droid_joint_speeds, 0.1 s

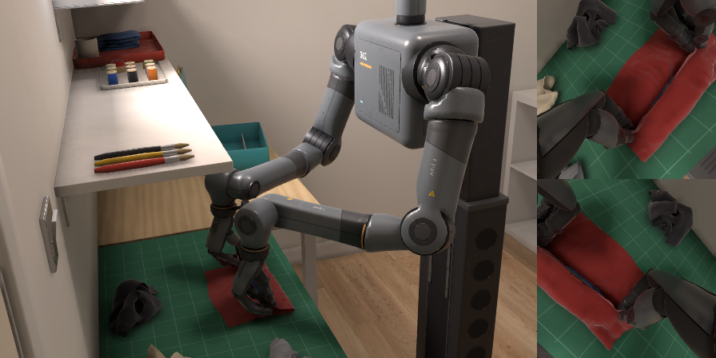R joints 13 14 -34 93 16 -93 30, 454 -107 815, -55 -8 -83, 83 11 -55, 0, tips 16 39 124, 24 50 125, 6 50 126, -13 47 121. L joints 14 19 -41 96 21 -89 33, 440 88 809, -52 10 -85, -83 18 53, 0, tips 14 -39 124, 24 -49 124, 6 -49 126, -13 -48 121. Torso joints 757. Base. Camera 732 1206 1581, -25 -89 -38, -95 29 -6

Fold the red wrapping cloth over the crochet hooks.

[0.12, -0.05, 0.02, -0.17, 0.07, -0.05, -0.01, 1.00, 0.000, 0.000, 0.000, 0.000, 0.000, 0.000, 0.000, 0.000, 0.000, 0.000, 0.000, 0.000, 0.14, -0.07, 0.02, -0.20, 0.11, -0.08, -0.03, 1.00, 0.000, 0.000, 0.000, 0.000, 0.000, 0.000, 0.000, 0.000, 0.000, 0.000, 0.000, 0.000, 0.000, 0.000, 0.000, 0.00]
